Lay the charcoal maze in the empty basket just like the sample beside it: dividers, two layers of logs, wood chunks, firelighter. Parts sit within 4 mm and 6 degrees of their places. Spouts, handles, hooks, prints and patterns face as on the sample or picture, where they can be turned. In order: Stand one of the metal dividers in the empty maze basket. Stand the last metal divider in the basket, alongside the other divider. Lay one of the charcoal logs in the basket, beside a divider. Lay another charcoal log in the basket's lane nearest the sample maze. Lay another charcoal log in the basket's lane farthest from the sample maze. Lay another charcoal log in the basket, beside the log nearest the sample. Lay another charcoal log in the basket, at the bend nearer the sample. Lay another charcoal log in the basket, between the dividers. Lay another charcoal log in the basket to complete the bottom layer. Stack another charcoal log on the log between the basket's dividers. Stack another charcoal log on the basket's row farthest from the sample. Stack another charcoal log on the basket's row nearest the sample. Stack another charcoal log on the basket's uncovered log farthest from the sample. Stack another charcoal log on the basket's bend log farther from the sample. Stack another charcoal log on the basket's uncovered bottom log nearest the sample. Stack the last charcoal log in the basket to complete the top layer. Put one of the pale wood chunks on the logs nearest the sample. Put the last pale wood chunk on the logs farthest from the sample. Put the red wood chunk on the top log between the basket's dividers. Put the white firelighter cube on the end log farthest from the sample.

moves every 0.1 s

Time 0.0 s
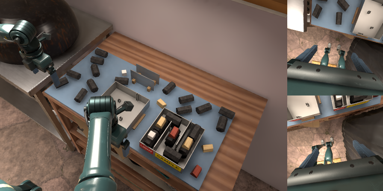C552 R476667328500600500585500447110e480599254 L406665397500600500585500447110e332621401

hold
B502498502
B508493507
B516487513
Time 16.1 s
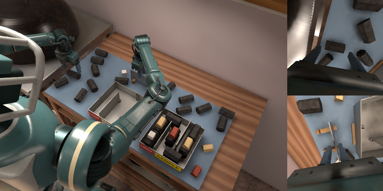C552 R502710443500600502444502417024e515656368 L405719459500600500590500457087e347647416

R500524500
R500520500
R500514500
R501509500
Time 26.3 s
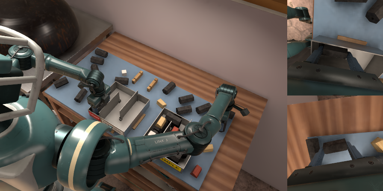C552 R598725382518598491456500410070e543656328 L453726402500600501555499584076e381653414

R497476501 L500497500
R484466504501501500500 L499489500
R470463506 L499478500
R459468508500501500500 L499467503500499500500
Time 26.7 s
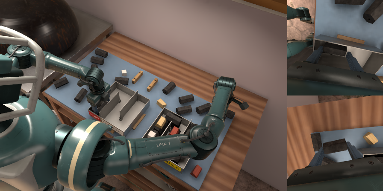C552 R591713383518598492455501410070e546651322 L453721402500600501555499584076e380651414

R453475510500502500500 L498462509500496499511
R450481511500503501500 L494473522500491498500
R448483511 L491487534500486497500
R448485511499502501500 L490496540501484497500
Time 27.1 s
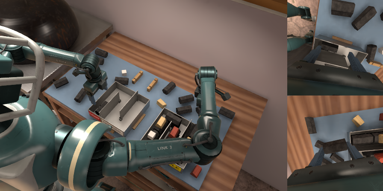C552 R570703387518598491453501412070e547649318 L450710411503600501544498590087e375645416

R447487511499502501500 L490499540501484497500
R447489512500502501500 L490501540500484496500
R447490512500502500500 L489502540500484496500
R447491512500503500500 L489503540500484496500
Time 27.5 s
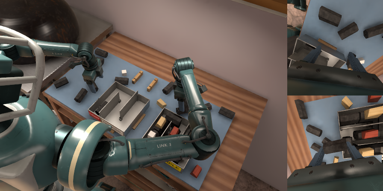C552 R551699391518598490451500413070e546650323 L446710426507600503524496597087e367646417

R447492511 L490504540500484496500
R446494511500502501500e493501525 L490504540500484496500
R447495511500502501500e492497527 L490505540500484496500
R447497511500502500500e491490529 L490506540499484496500
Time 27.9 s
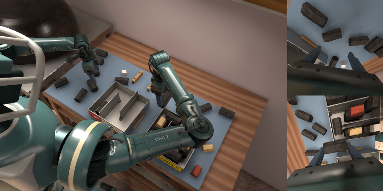C552 R525695396517598489448500415070e543650333 L441711446513599505497496600087e364648417

R447499511500502500500e489487531 L489507540499484496500
R448503511500502501500e486490532 L490509539499484496500
R451508510500502501500e484495531 L490510537499485496500
R465512507500502500500e487503522 L493511528500489496500
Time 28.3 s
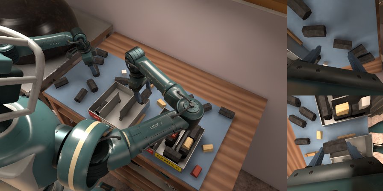C552 R502697401517598488445500416070e537646347 L436715463517598506473499596087e365651417

R480513504e491507513 L496510518500493498500
R492509501 L499506508500497499500
hold
R500500500
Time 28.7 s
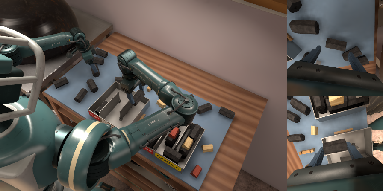C552 R497701402517598488444500417070e534648350 L435718467519598507467500594087e367653416

hold
R500502500 L499501500
R500512500 L499508500
R500524500 L500516500500499500500
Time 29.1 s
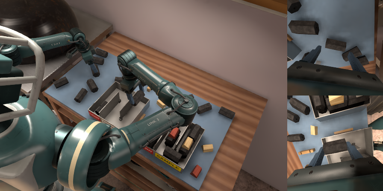C552 R497703402517598488444500417070e534649350 L434719467519598507467500594087e367653416

R499533501500500501500 L500518500
R500537501 L500514500
R500534500 L500509500
R500527499 L501505500500500500479
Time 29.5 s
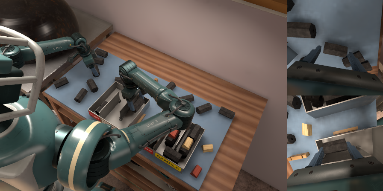C552 R497717402516598488444499417070e533655350 L434726467519598507466500594087e368656416

R500519500 L500503500
R500513500
R500508500
R500505500500500500510 L500500500
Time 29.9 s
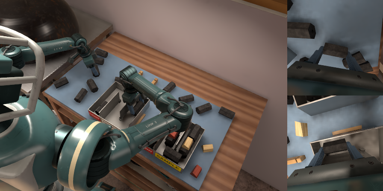C552 R497724402516598488444499417070e532658349 L434726467519598507466500594070e368657415

R500502500500500500506
L500499500500500500495
L500493500
R500497500 L501485499500501500500
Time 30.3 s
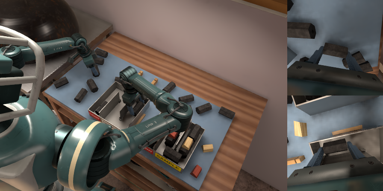C552 R497725402516598488444499417076e532658350 L434725467519598507466500594070e368656416

R500486500 L504479494501504500500
R501474500 L507477488500506501500
R508466500502503499500 L509480484500509501500
R517465499504506498511 L511485482500510501500
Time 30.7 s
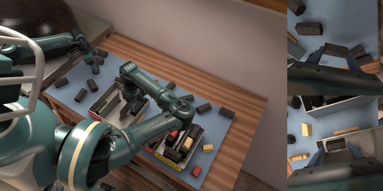C552 R498715402517598489443501418076e534654349 L437716463519598506475499597070e366652417

R529476499506511498500 L512489480500511501500
R539489498508515498500 L513489479499511500500
R543497498509516498500 L512490480499511500500
R543499498510516498500 L512491481500511500500
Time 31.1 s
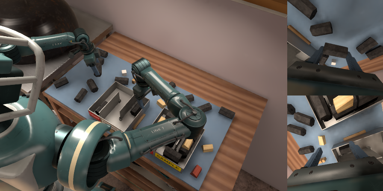C552 R513708401518598497428511432087e541650338 L442712454519598502491499600070e367650417

R543499498510516498500 L512492480500511501500
R543500498510517498500 L513491480500511501500
R543501498510517499500 L513491480500511500500
R544501498510516499500 L512492480499511500500
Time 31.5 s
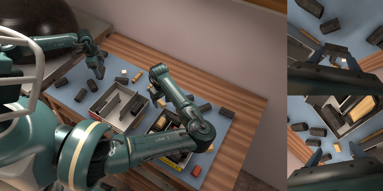C552 R532708401521598507414522454087e545649326 L448708446518598500507499600070e369648417

R543501499510516500500 L511493480499511500500
R542502498510516500500 L512493480500511500500
R543502498511516500500 L512493481500511500500
R544502498511516501500 L512493480500511499500
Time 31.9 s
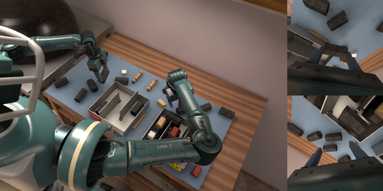C552 R551709400524596516406527481087e547649317 L453705437518598496524500597070e372647417

R543502498511516502500e502496485 L512493480500511499500
R543502499511516502500e501497488 L512494480499511499500
R543503498511515502500e501498490 L512494481499511500500
R542504498511515503500 L512495481500511500500
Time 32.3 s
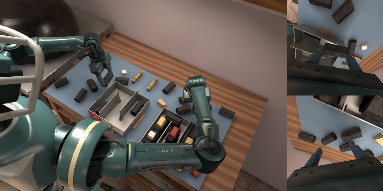C552 R570710399525593526403524508087e548648312 L459703429518598492540500592070e376646416

R543503498511515503500 L512495480500511499500
R543503498511515504500 L512496481499510499500
R543504498511515504500 L509498486499508499500
R543505499512515504500 L506500490500505499500
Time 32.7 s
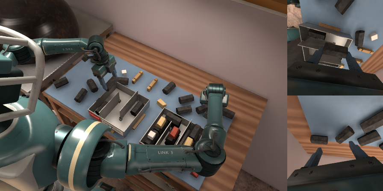C552 R589711399526590535407515533087e548649311 L464701421517598489553500585070e380646415

R542507499512515505500 L502501495
R541508498511514505500 L500501499500501500500
R531508498508510503500
R520508499505507502500 L500500500
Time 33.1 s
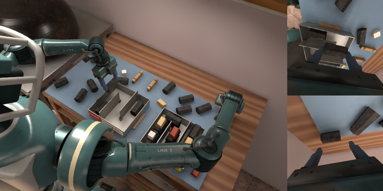C552 R605715398528586544414501552087e547652315 L464701420518598489555499584070e381646415

R510505500503504501500
hold
hold
hold
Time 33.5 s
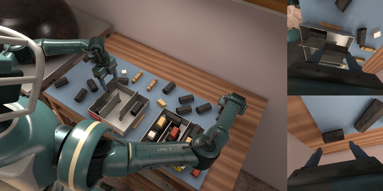C552 R608716398529585545416499555087e546653316 L464701420518598489555500584070e381646415

R500509500 L501513500
R500517500 L501527500
R499518500 L501538500
R500514500 L500542501
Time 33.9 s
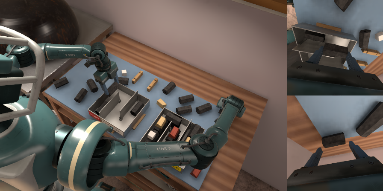C552 R608721398528585545416499555087e546656318 L465709420517598489555500584070e381651414

R500509500 L500536500
R500505500500500500479 L500526499
R500503500 L500515500
R500502500 L499509500
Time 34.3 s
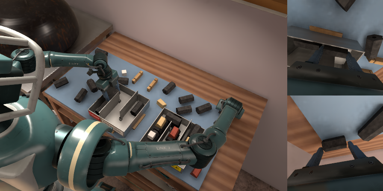C552 R608724398529585545416499555076e545657319 L465724420518598489555499584070e382657413

L496504495
L493501491
L494500491
R500499500500500500495 L495500492500500501500e496496502
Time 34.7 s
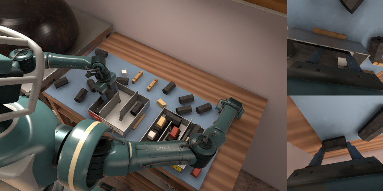C552 R608724398529585545416499555070e545657319 L463725417518598489555499584070e380658413

R500490500 L496501494
R498480499500499500500
R486474498499495500500 L501501501
R473473498497490501500 L503502504500500500510
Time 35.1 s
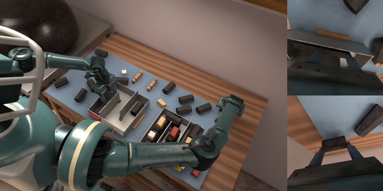C552 R605717398527585545415500552070e546653315 L462725416517598489555500584070e380657413

R465477497496488501500 L502501503500500500504
R462482497496486501500 L500500501
R459486496496485501500 L500499500
R459487496496485501500
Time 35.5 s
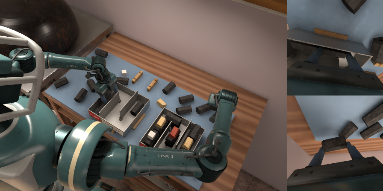C552 R589709396518588544406502534070e548648305 L462726417517598489555500584074e380657413

R459488496497485501500 L499497501495501503500
R459489497497485501500 L499495501490502507500
R459491496497485501500 L499493500488503508500
R460492497497485502500 L498493498488503508500
